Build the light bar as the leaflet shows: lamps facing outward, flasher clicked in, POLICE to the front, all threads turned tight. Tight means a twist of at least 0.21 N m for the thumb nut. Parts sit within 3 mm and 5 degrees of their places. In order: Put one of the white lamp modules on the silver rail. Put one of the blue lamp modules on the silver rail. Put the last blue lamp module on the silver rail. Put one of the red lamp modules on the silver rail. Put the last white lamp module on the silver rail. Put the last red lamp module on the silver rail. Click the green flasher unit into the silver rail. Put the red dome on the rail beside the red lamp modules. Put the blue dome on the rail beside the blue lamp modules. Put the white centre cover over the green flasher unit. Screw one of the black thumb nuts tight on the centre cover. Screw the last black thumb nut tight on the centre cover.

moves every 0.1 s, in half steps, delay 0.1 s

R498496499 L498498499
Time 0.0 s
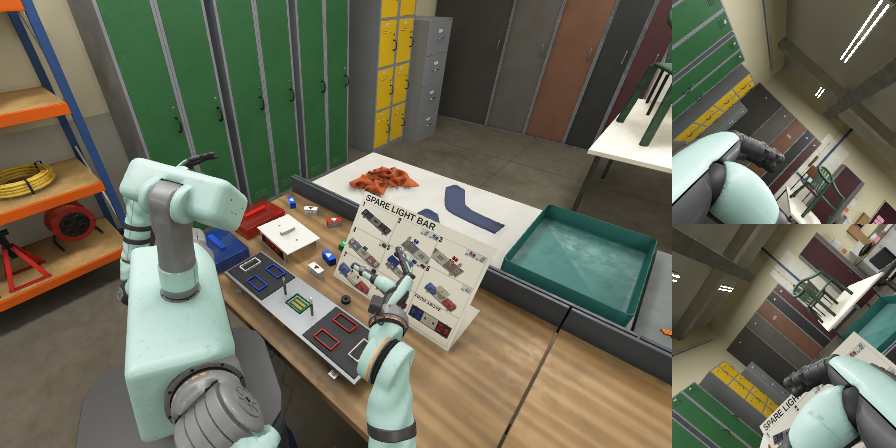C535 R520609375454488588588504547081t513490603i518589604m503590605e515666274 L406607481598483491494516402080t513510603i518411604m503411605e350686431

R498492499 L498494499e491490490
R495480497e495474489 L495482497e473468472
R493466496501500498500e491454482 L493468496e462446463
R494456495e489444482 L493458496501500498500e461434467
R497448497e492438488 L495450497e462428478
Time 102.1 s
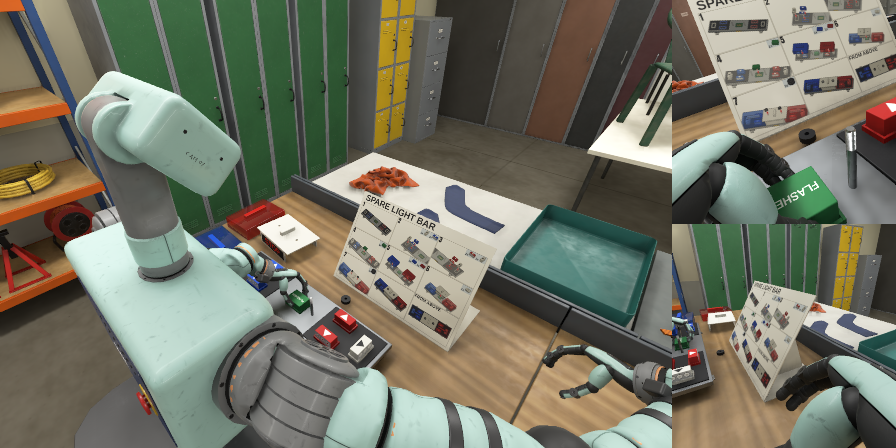C535 R600647338430571504506500600049t512508605i518570606m503570605e564615290 L472685422536587465431500428034t514487604i519441605m504441604e366647421

L499528499
L499498501499500501500
L499498499
L500502500
hold
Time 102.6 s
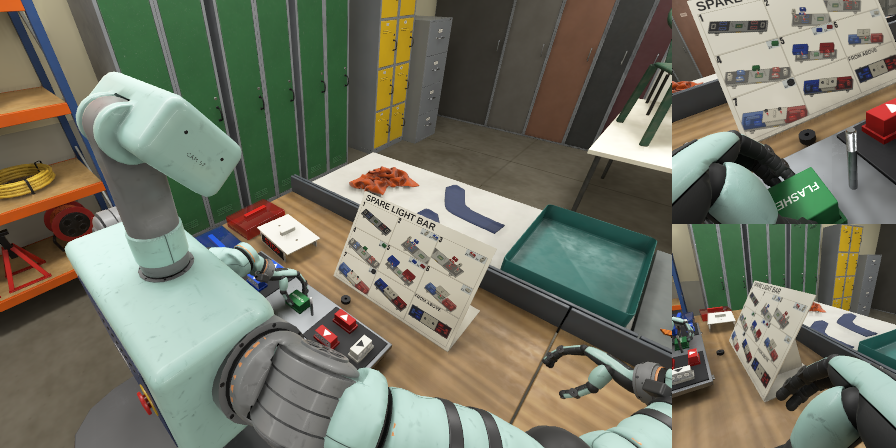C535 R601647339430571504506500600049t512508605i518570606m503570605e564615290 L472685422536586465430500428034t514488604i519441605m504441605e365647421

hold
hold
L497502497t503462487i498524492m500512496
L497506497499498501500t503459484i498525490m500513495
L497510497i499526490
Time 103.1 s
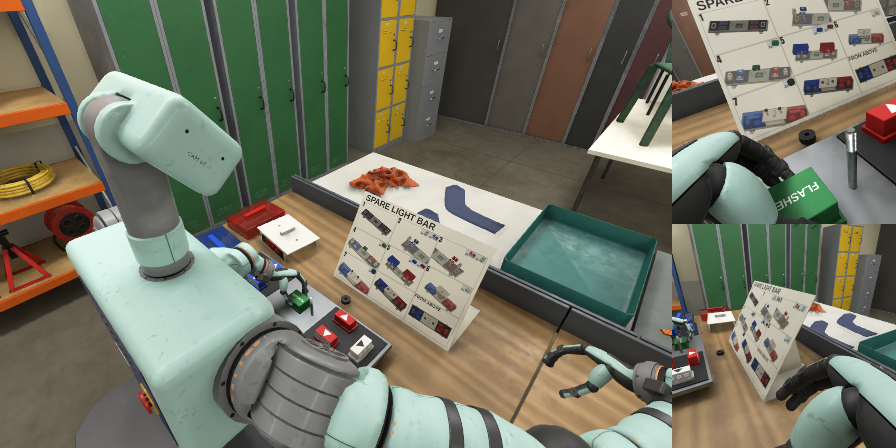C535 R601647338430571504506500600049t512508605i518570606m503570605e564615290 L472685422536586465431500428033t514487604i517441605m503441605e366647421

L497514497m501514495
L499518499
L499520496
L499522496i490522491m499512497
L499524493500502503500
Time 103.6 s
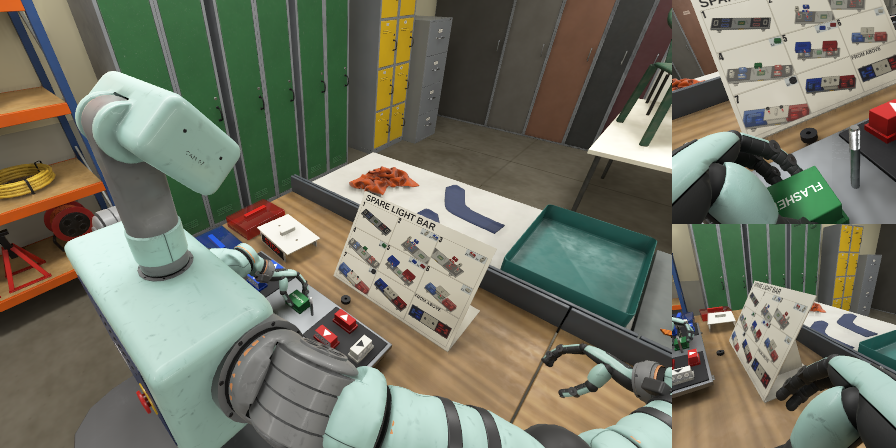C535 R600647338430571504506500600049t512508605i518570606m503570605e564615290 L472686423537586465431500427033t515488604i522442605m506442603e366648420

L499528493
L499532496i497525490
L497536497
hold
L498498504500500500500
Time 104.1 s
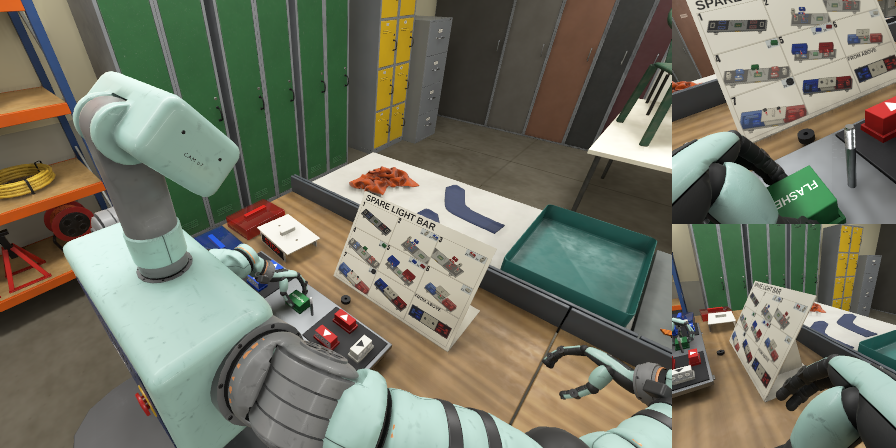C535 R600647338430571504506500600049t512508605i518570606m503570605e564615290 L473686422537586465430501429033t515488604i513442604m504442602e366647421

L498500504
hold
hold
hold
L500504503
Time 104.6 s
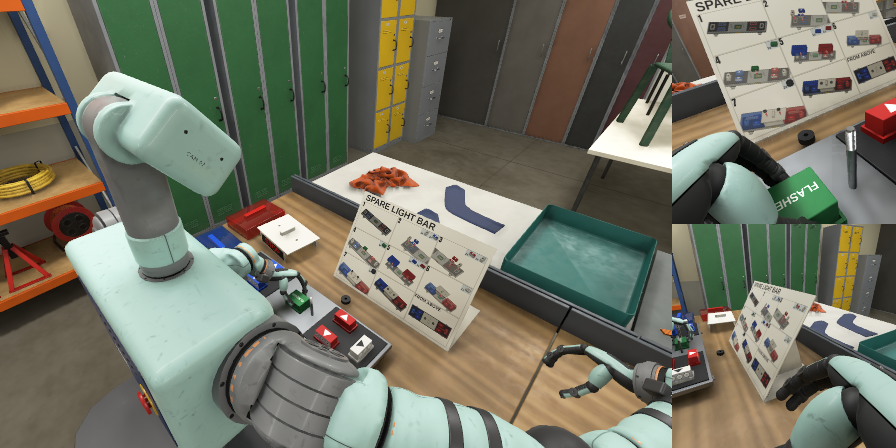C535 R601647338430571504506500600049t512508605i518570606m503570605e564615290 L472685422537586465430501429033t515488604i513442605m504442604e365647421

Lt501471493i503517495m500508498
L500502503t500493499i501504499m500502499
L500500503t500501500i499499500m500499500
R499498501 L499496501t500501500i499498500m500498500
L499492501t500501500i499498500m500497501
L499482499i499497500m500497501
L497472497t499503500i500493500m500493501
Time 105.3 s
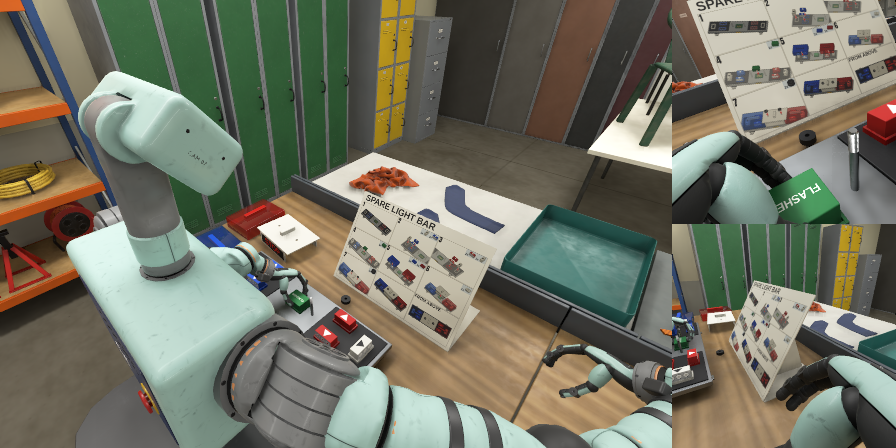C535 R601647339430571504506500600049t512508605i518570606m503570605e564615290 L473684423537586465430501428040t515492604i514440605m504440604e366647421

L497468500t499504500i501490500m500491501
L497472500t498502500m500492500
L497484500t499499500i501495500m500495500
L497494500t499498500i503498500
hold
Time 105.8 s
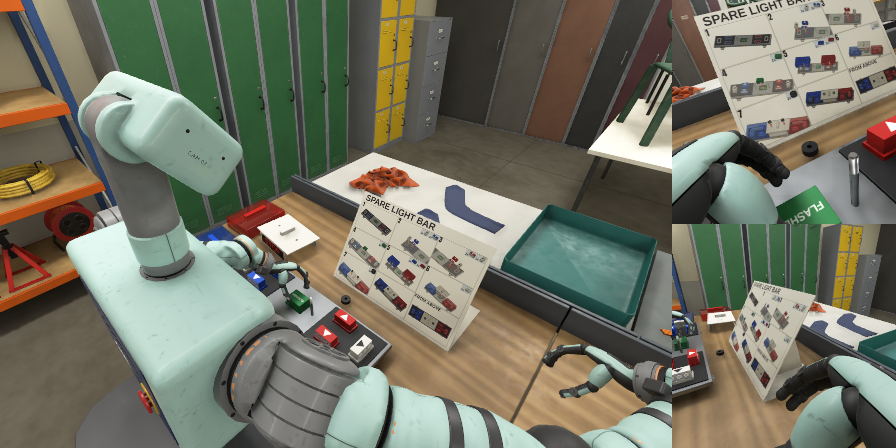C535 R601647338430571504506500600049t512508605i518570606m503570605e564615290 L473679423537586465430501428051t513494604i516430605m504430605e365645423

Li502499500
L499498499503500503500t500495500i501504500m500504500
L499498496511500512500t500494500i500505500m500505500
L499496493519502520500i500505500
L499496493523502525500t500495500i500505500m500505500
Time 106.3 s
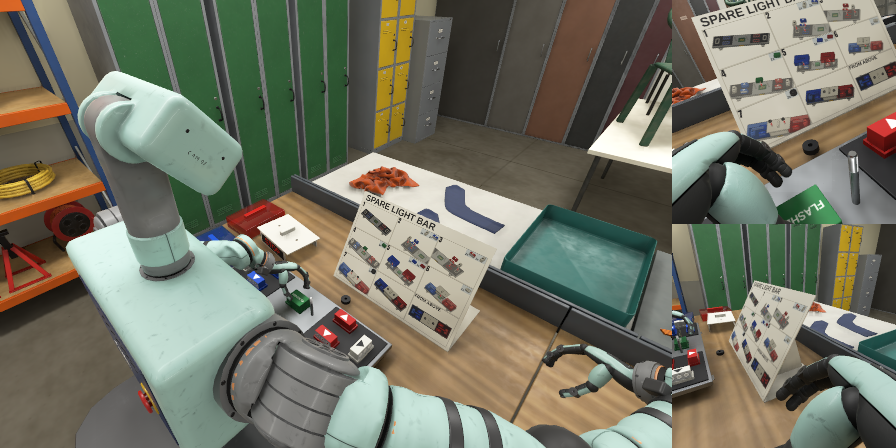C535 R601647338430571504506500600049t512508605i518570606m503570605e564615290 L472679422529591472430500429042t513488604i518434605m504434605e369647424

L497496494525500526500t500496500i500505500m500504500
L496496493523500525500t500496500i500505500m500504500
L499498493521500522500t500496500i500505500m500504500
L499500496512500513500t499496500i500504500m500504500
L497502500t499496500i500504500m500504500
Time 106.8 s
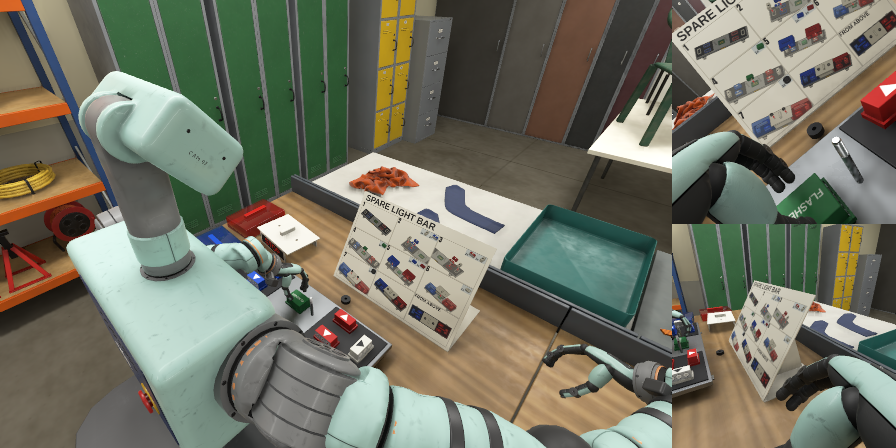C535 R601647338430571504506500600049t512508605i518570606m503570605e564615290 L472679421510599490430500429030t513483604i518441605m504440605e379652424

L497504500t500496500i500505500m500504500
L497506500t500496500m500504500
L497506500t500496500i500505500m500504500
L497504500t500496500i500505500m500504500
L497504500t500496500i500505500m500504500
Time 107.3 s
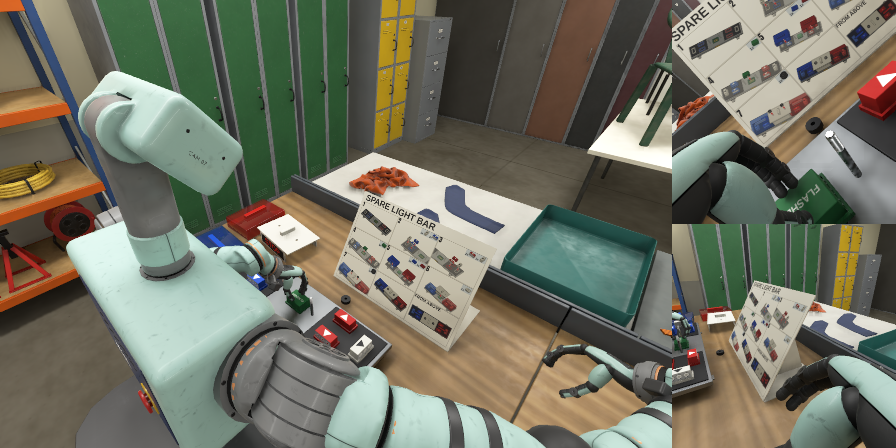C535 R601647338430571504506500600049t512508605i518570606m503570605e564615290 L472681421510599490430500429019t513478605i517447605m504445605e379652424

L497504500t500496500i500505500m500504500
L496508498t500495500i500505500m500504501
L496510498t500495500i500505500
L494514497t500495500i500505500m500504501
L494518497t500495500i500505500
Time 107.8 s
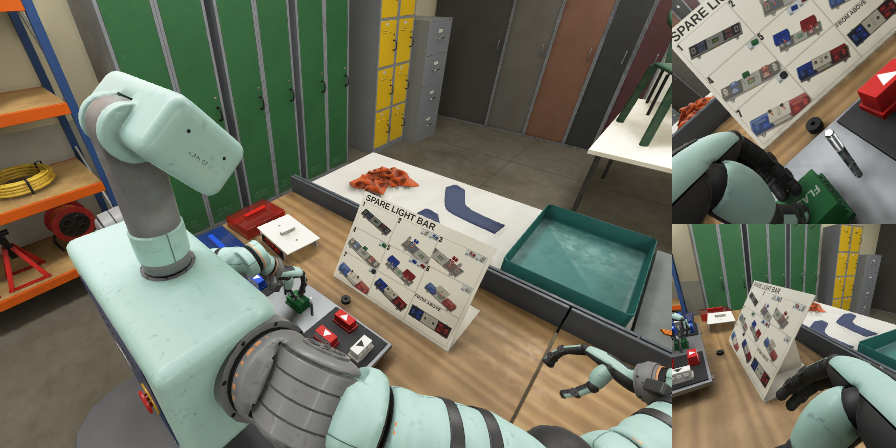C535 R601647338430571504506500600049t512508605i518570606m503570605e564615290 L472681422510599491430501429008t513472605i518454606m504448605e379652424

L494520497t500494500
L496524498t500493500m500504501
L497526500t500493500m500504501
L497530500t500494499
L497534500m500505500
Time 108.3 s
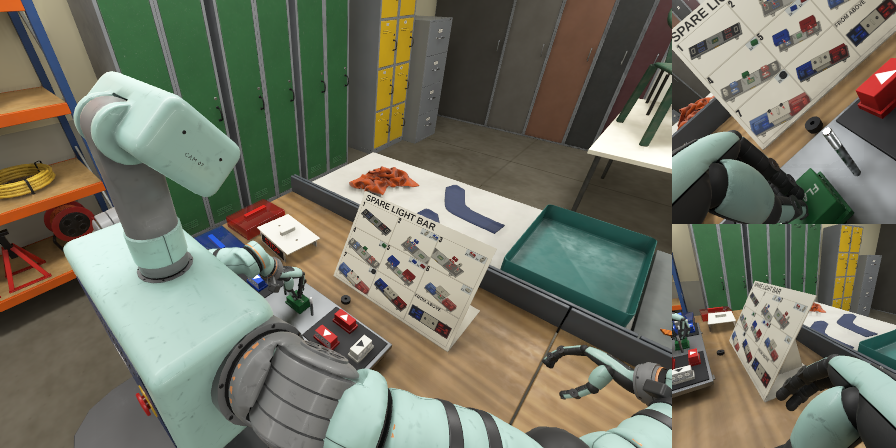C535 R600647338430571504506500600049t512508605i518570606m503570605e564615290 L472681421510599491429501429001t513468606i518458606m504451605e379652424

L498500504m500505501
L500500506500500500500
Lm500504500
Lt501494498i500503499m500499500
hold
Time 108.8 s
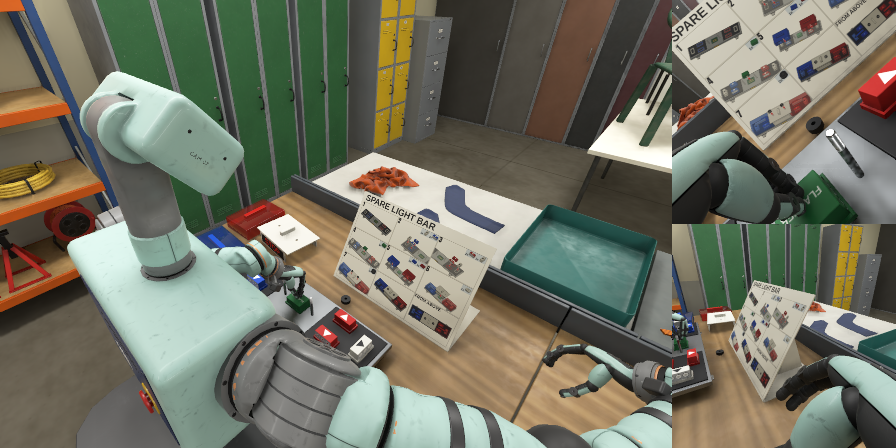C535 R601647339430571504506500600049t512508605i518570606m503570605e564615290 L473681422510599491429501429000t512466605i518457606m504458605e379653424

hold
L497478500t500497499i500501499m500497500
L496452504t500507501i500492501m499490501
L491432522499492499500t500520501i501480501m500480501
L485424545499484499500t500524500i499479500e511480529
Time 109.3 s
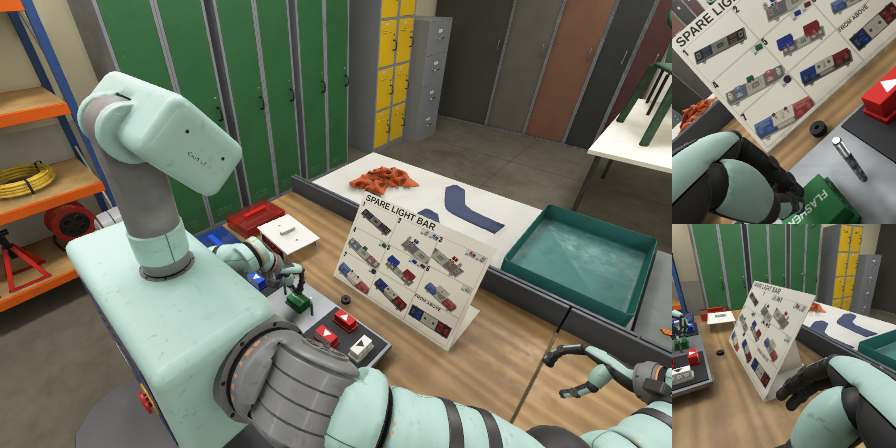C535 R601647338430571504506500600049t512508605i518570606m503570605e564615290 L472674423510599491430501429003t512467605i518453606m503450605e381652426

L477438569499476499500t500519499i499482499m500485500
L469460590499468499500
L465480599499464499500i500495499
L465492602499464496500
L466498604499464496500
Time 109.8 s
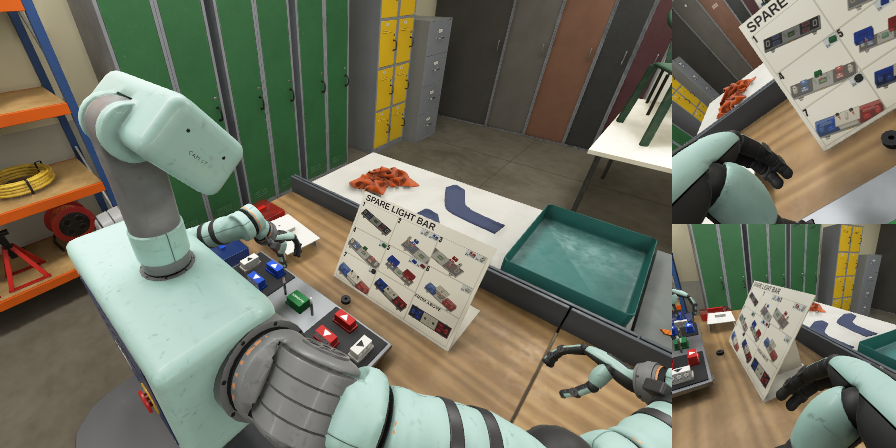C535 R601647338430571504506500600049t512508605i518570606m503570605e564615290 L465663445514599492452500412044t512489605i517432605m503432606e376645431

L466498604500462497500
L466500604501462499500
L465500602500462497500
L462502599500462497500
L458506598503462497500
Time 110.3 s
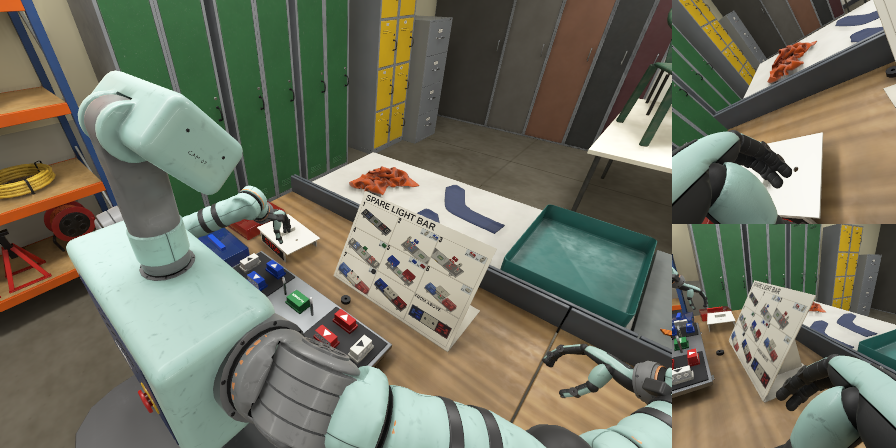C535 R601647338430571504506500600049t512508605i518570606m503570605e564615290 L455663476520598497489499401045t512490604i518432605m503432606e375641434

L455508595503462497500
L451510591502462496500
L448514585503462497500
L445516582501462499500
L443518579501462499500
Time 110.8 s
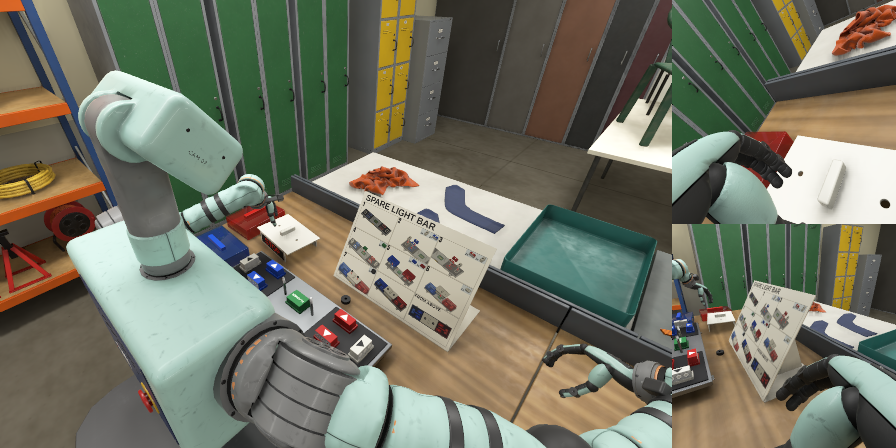C535 R601647338430571504506500600049t512508605i518570606m503570605e564615290 L444666499522597504521500402045t512490604i518432605m503432606e377640436

L440520576503462497500e508492512
L439520575503462497500
L439520575504462499500
L440520576504464499500
L441520572504464499500
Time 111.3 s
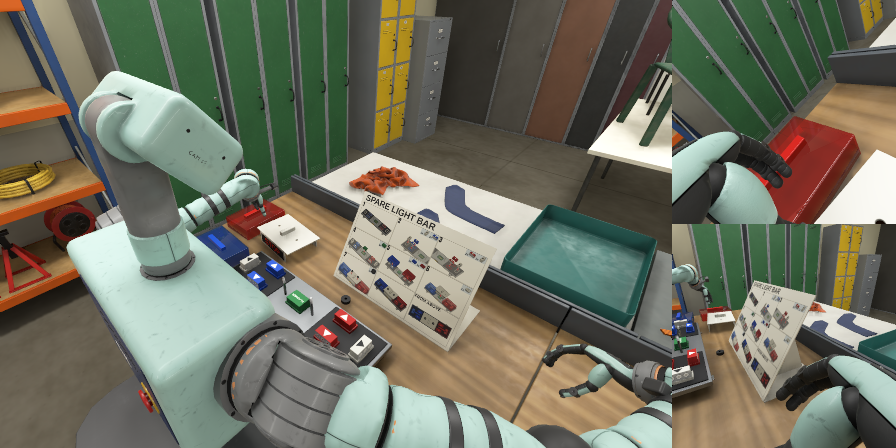C535 R601647339430571504506500600049t512508605i518570606m503570605e564615290 L426672523522597514556499417045t512490604i518432605m503432606e381638440

L447518564504468499500
L456514553503472500500
L468510539503480500500
L477506525501488501500
L488502511501494501500
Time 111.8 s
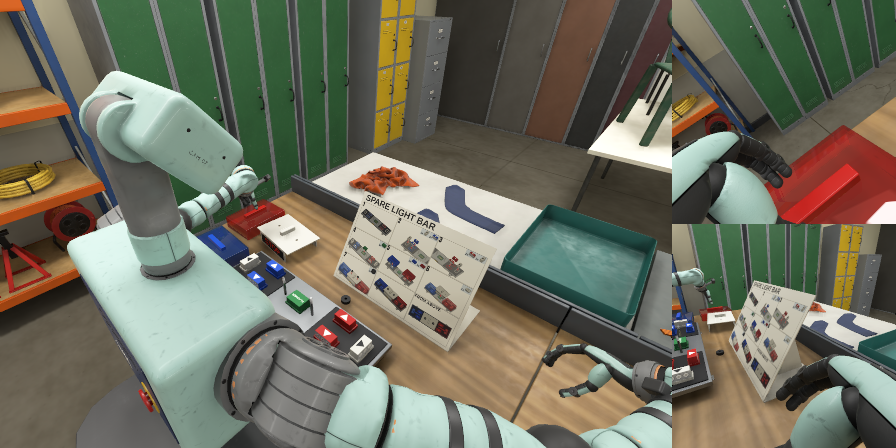C535 R601647339430571504506500600049t512508605i518570606m503570605e564615290 L416675536520596520573499432045t512490604i518431605m503432606e389634445

L496498501
hold
hold
L504512504t500496500i500503500m500503500
L510524507501500501500t500494500i500505500m500505500
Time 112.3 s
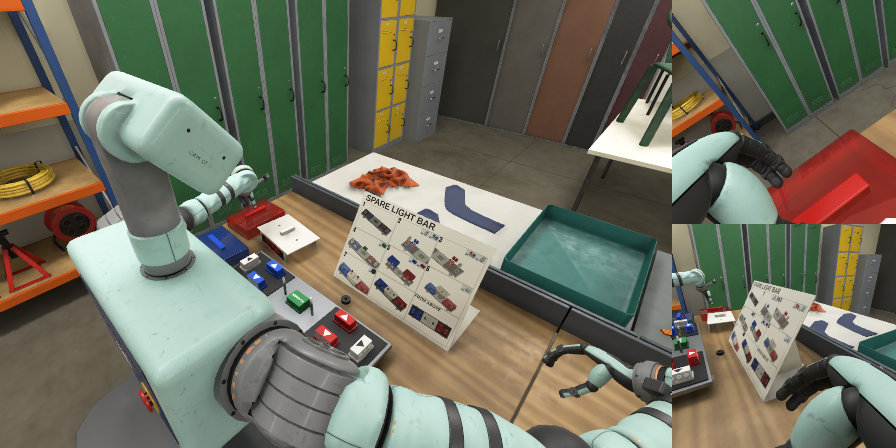C535 R601647338430571504506500600049t512508605i518570606m503570605e564615290 L416677537519596520574500433044t512489604i518432605m503432606e390634445

L510528507i500505500m500506500
L508530506t500495500i500505500m500506500
L504524504t500496500i500505500m500506500
L501516501t500496500i500505500m500506500
Lt500496500i500504500m500506500
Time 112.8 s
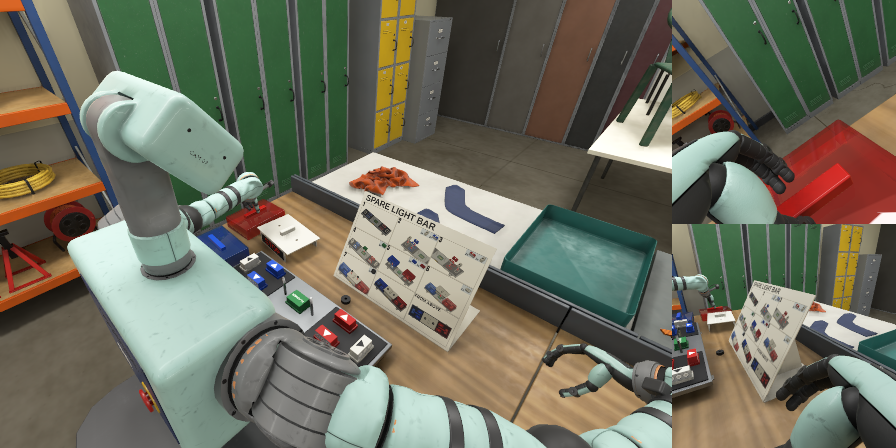C535 R601647339430571504506500600049t512508605i518570606m503570605e564615290 L418684539518596521574501433028t512482605i518440605m503442606e395634446

L499500499t500496500i500504500m500506500
Lt500496500i500504500m500506500
Lt500495500i500504500m500506500
Lt500495500i500504500m500506500
Lt500495500i500504500m500501499
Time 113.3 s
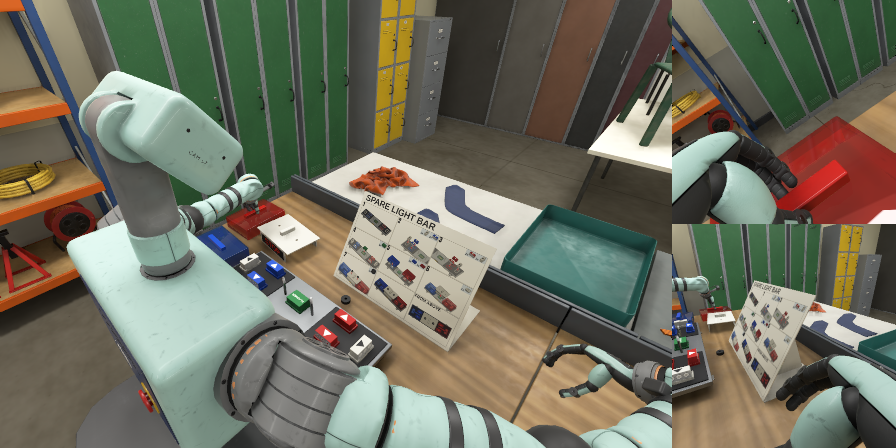C535 R601647338430571504506500600049t512508605i518570606m503570605e564615290 L418685539518596521574501433017t513477605i518445605m503448606e395634446

Lt500501500i500504500
Li500505500
Lt500495499i500501500m500503499
Lt501487497i500504499m500505499
Lt502481494i500507497m500506498
